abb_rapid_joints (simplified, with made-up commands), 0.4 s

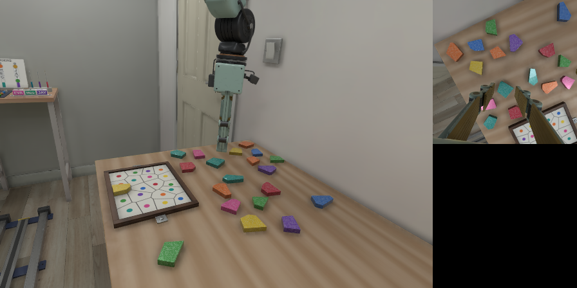R joints -22 51 86 0 45 55, 846 332 87, -2 -1 -100, -55 -84 2, 62. Torso joints 154. Camera 470 -277 356, 47 81 -37, 88 -48 7
MoveAbsJ [-22.1,51.0,85.5,0.2,44.9,55.3], v10, fine, tool0;
g_MoveTo 61.7;
Set_torso [153.7];

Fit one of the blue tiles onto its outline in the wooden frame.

MoveAbsJ [-20.7,58.2,68.2,0.0,53.4,38.5], v300, fine, tool0;
